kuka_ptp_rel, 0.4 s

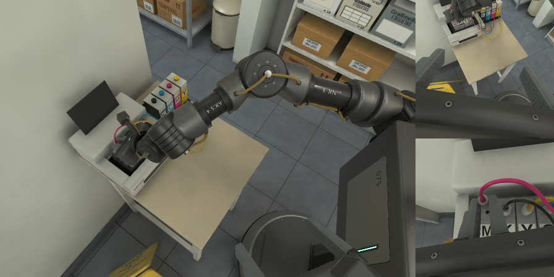R joints 106 -6 -123 60 -58 -16 -12, 775 -58 165, 72 -13 -68, -17 -98 1, 14. L joints 138 50 -59 137 -72 28 -31, 348 149 489, 53 -59 -61, -81 -57 -14, 110. Torso joints 659. Camera 446 241 902, 10 -47 -88, -96 -27 4

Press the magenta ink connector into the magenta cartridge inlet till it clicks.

R: PTP_REL {A1 -0.18, A2 -0.03, A3 -0.16, A4 -0.55, A5 0.31, A6 0.24, A7 -0.39}
R: GRIP(0.4)
L: PTP_REL {A1 -0.11, A2 -0.13, A3 -0.11, A4 -0.14, A5 -0.04, A6 -0.14, A7 -0.14}
